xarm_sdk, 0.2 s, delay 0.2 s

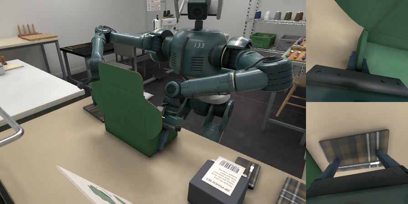R 443 -263 27, 0 0 -100, -2 -100 0, 110. L 489 132 24, 45 1 -89, -2 -100 -2, 9. Base. Camera 930 487 501, -67 -58 -47, -65 76 -1
right.set_servo_cartesian([443.5, -262.8, 26.9, 180.0, -0.2, -0.9])
right.set_gripper_position(849)
left.set_servo_cartesian([488.9, 131.8, 24.5, -178.4, -26.8, -2.0])
left.set_gripper_position(70)
base.move(0.0, 0.0, 0.0)

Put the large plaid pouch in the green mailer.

right.set_servo_cartesian([433.1, -254.0, 18.9, 180.4, 0.3, 8.7])
right.set_gripper_position(850)
left.set_servo_cartesian([490.0, 132.1, 23.3, -177.2, -27.1, -2.4])
left.set_gripper_position(0)
base.move(0.1, 0.0, 0.0)
